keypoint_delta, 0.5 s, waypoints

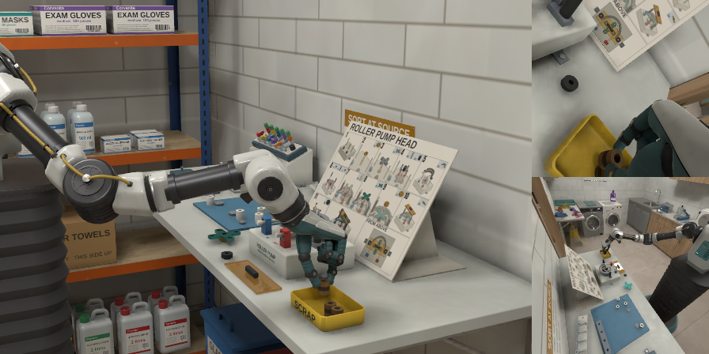R 104 489 1206, 11 98 -17, 84 0 54, 7, tips 15 31 124, 16 62 126, 6 45 62, -10 42 56, -22 42 51. Base. Camera 554, 0 24 97, 100 0 0

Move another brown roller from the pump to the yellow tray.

R501534500506501505495501497t501513496i502487496m500500500r500500500l501500500 B500500500
